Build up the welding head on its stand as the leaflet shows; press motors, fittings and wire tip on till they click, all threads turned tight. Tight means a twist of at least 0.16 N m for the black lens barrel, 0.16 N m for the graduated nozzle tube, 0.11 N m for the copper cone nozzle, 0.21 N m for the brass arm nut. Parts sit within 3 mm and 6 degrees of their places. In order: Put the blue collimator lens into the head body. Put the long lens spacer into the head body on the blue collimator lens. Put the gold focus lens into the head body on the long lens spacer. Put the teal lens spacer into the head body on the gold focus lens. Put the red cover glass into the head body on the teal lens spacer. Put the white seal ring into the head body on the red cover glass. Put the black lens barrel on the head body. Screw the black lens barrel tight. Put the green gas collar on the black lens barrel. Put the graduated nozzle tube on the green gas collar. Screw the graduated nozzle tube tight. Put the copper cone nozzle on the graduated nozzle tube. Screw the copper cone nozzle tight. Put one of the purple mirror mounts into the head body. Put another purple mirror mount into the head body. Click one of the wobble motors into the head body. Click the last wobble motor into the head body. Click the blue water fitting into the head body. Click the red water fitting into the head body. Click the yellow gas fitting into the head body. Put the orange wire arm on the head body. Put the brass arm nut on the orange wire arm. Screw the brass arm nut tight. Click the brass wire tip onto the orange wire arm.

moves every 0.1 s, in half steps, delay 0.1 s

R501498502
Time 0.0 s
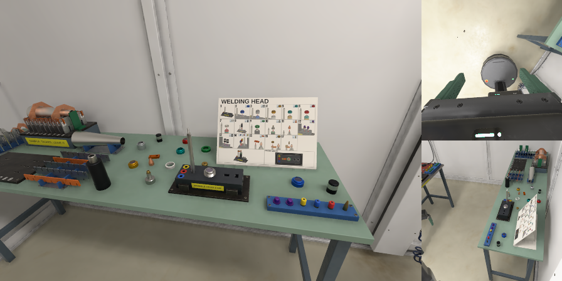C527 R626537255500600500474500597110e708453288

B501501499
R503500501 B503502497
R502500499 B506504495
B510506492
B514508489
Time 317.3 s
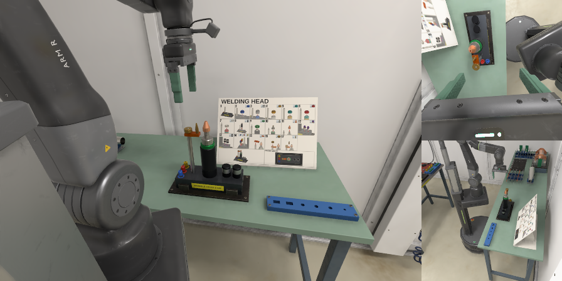C527 R485535386500600500478500402110e446451306

done
